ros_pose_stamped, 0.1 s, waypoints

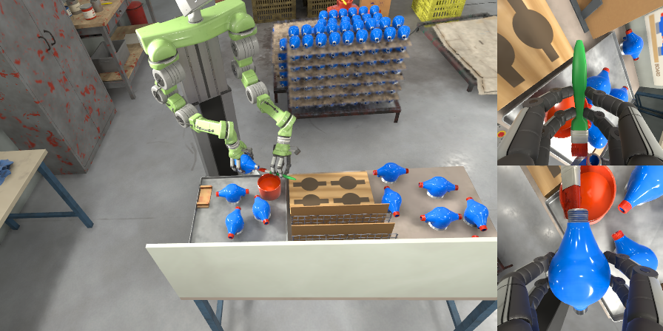R 416 -30 159, 3 22 -98, 51 -84 -17, 69, tips 19 -43 146, 18 42 146, -18 42 146, -18 -43 146. L 574 80 163, 40 -43 -81, 31 -77 56, 12, tips 18 12 146, 18 -16 146, -18 -11 146, -18 10 145. Base. Camera 1538 -411 1396, -65 23 -73, 45 88 -12
right_pose: {position: {x: 0.4164, y: -0.0298, z: 0.1586}, orientation: {x: -0.958, y: -0.264, z: -0.043, w: 0.100}}
right_gripper: {position: 0.0690}
right_thumb: {thumb_x: 0.0190, thumb_y: -0.0433, thumb_z: 0.1463}
right_index: {index_x: 0.0184, index_y: 0.0417, index_z: 0.1464}
right_middle: {middle_x: -0.0184, middle_y: 0.0416, middle_z: 0.1463}
right_ring: {ring_x: -0.0184, ring_y: -0.0435, ring_z: 0.1462}
left_pose: {position: {x: 0.5737, y: 0.0800, z: 0.1632}, orientation: {x: 0.926, y: 0.215, z: 0.156, w: 0.267}}
left_gripper: {position: 0.0120}
left_thumb: {thumb_x: 0.0184, thumb_y: 0.0124, thumb_z: 0.1457}
left_index: {index_x: 0.0184, index_y: -0.0156, index_z: 0.1461}
left_middle: {middle_x: -0.0184, middle_y: -0.0114, middle_z: 0.1455}
left_ring: {ring_x: -0.0184, ring_y: 0.0104, ring_z: 0.1454}
base: {forward: 0.0000, left: 0.0000, turn_left: 0.000}

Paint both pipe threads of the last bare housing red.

right_pose: {position: {x: 0.4156, y: -0.0298, z: 0.1604}, orientation: {x: -0.958, y: -0.265, z: -0.043, w: 0.100}}
right_gripper: {position: 0.0544}
right_thumb: {thumb_x: 0.0185, thumb_y: -0.0091, thumb_z: 0.1376}
right_index: {index_x: 0.0204, index_y: -0.0113, index_z: 0.1264}
right_middle: {middle_x: -0.0164, middle_y: -0.0104, middle_z: 0.1263}
right_ring: {ring_x: -0.0164, ring_y: 0.0105, ring_z: 0.1262}
left_pose: {position: {x: 0.5805, y: 0.0729, z: 0.1654}, orientation: {x: 0.926, y: 0.214, z: 0.162, w: 0.267}}
left_gripper: {position: 0.0000}
left_thumb: {thumb_x: 0.0184, thumb_y: -0.0201, thumb_z: 0.1252}
left_index: {index_x: 0.0184, index_y: 0.0294, index_z: 0.1151}
left_middle: {middle_x: -0.0184, middle_y: 0.0318, middle_z: 0.1134}
left_ring: {ring_x: -0.0184, ring_y: -0.0312, ring_z: 0.1142}
base: {forward: 0.0001, left: 0.0000, turn_left: 0.000}
